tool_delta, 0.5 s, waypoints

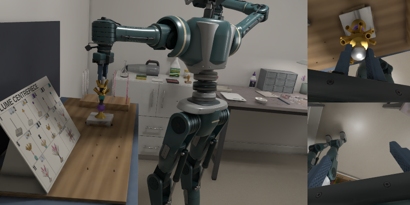R 415 46 1849, 0 100 0, 74 0 67, 110. L -225 296 1287, -1 100 1, 46 0 89, 26. Base. Camera 548, 3 30 95, 99 -11 0

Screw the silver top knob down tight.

R500500500 L499501500499500533474
